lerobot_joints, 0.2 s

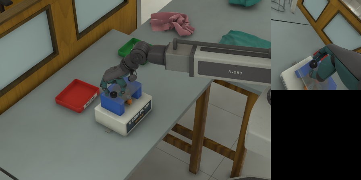R joints -17 86 69 6 -50 -10, 664 225 178, -1 0 -100, 91 42 -1, 37, tips 15 21 122, 23 74 123, 6 74 123, -9 31 78, -18 32 70. Torso joints 697. Base. Camera -139 1199 1337, 43 -60 -67, -82 -57 -2
{"j1.pos": -17.4, "j2.pos": 86.1, "j3.pos": 69.4, "j4.pos": 6.0, "j5.pos": -50.3, "j6.pos": -9.7, "grip.pos": 40, "thumb_x.pos": 15.1, "thumb_y.pos": 21.2, "thumb_z.pos": 121.6, "index_x.pos": 23.3, "index_y.pos": 73.5, "index_z.pos": 122.8, "middle_x.pos": 6.0, "middle_y.pos": 73.7, "middle_z.pos": 123.0, "ring_x.pos": -8.6, "ring_y.pos": 31.3, "ring_z.pos": 78.3, "little_x.pos": -18.4, "little_y.pos": 32.5, "little_z.pos": 70.3, "t1.pos": 696.7, "forward.pos": 0.0, "left.pos": 0.0, "turn_left.pos": 0.0}

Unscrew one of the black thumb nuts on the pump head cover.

{"j1.pos": -23.1, "j2.pos": 86.1, "j3.pos": 70.3, "j4.pos": -18.6, "j5.pos": -53.7, "j6.pos": 31.5, "grip.pos": 40, "thumb_x.pos": 15.1, "thumb_y.pos": 20.6, "thumb_z.pos": 121.6, "index_x.pos": 23.3, "index_y.pos": 73.5, "index_z.pos": 122.8, "middle_x.pos": 6.7, "middle_y.pos": 74.1, "middle_z.pos": 122.2, "ring_x.pos": -8.5, "ring_y.pos": 31.0, "ring_z.pos": 77.8, "little_x.pos": -18.1, "little_y.pos": 32.6, "little_z.pos": 70.4, "t1.pos": 696.7, "forward.pos": 0.0, "left.pos": 0.0, "turn_left.pos": 0.0}
